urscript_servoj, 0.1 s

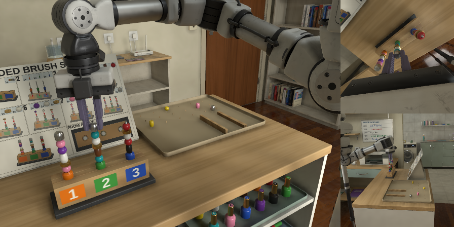R joints -4 109 -88 99 108 -90 126, 535 411 180, 2 -1 -100, -39 -92 1, 18. Torso joints 658. Base. Camera -18 516 426, 81 -44 -39, -49 -87 -3
servoj([-0.0614, 1.9058, -1.5328, 1.7276, 1.8898, -1.5742, 2.1950])
rq_move(213)
set_torso([0.658])
set_base([0.000, 0.000, 0.0000])

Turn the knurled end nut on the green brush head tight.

servoj([-0.0634, 1.9095, -1.5363, 1.7250, 1.8943, -1.5714, 2.2444])
rq_move(239)
set_base([0.000, 0.000, 0.0001])
